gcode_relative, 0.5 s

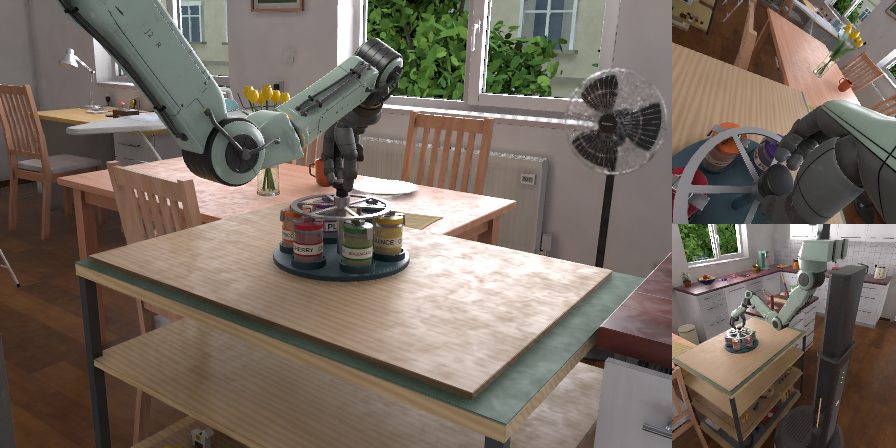R 672 62 179, 1 0 -100, 46 89 0, 44, tips 20 25 149, 30 88 150, 8 87 150, -13 49 79. Base. Camera -305 -811 457, 71 65 -27, 67 -74 1

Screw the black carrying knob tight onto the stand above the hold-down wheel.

G91 G1 X-0.3 Y-0.5 Z0.7 A-0.1 B-0.1 C21.4 S32.1
M100 (thumb) 0.1 1.3 0.1
M100 (index) 0.0 -9.4 0.0
M100 (middle) 0.0 -8.2 0.0
